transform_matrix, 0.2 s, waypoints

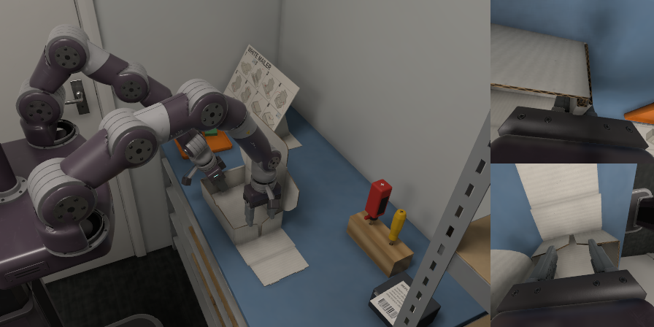R 529 -125 88, -3 0 -100, -100 -1 3, 60. L 515 116 21, 41 1 -91, -2 100 0, 14. Base. Camera 105 -848 956, 36 69 -63, 89 -45 1
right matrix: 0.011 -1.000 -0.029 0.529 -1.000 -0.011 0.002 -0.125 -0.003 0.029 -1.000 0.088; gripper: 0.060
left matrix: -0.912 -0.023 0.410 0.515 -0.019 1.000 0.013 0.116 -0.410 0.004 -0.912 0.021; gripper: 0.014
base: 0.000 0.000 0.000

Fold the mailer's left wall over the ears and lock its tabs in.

right matrix: -0.002 -0.999 -0.032 0.531 -1.000 0.002 0.003 -0.127 -0.003 0.032 -0.999 0.095; gripper: 0.061
left matrix: -0.905 -0.014 0.425 0.516 -0.012 1.000 0.008 0.116 -0.425 0.002 -0.905 0.012; gripper: 0.009
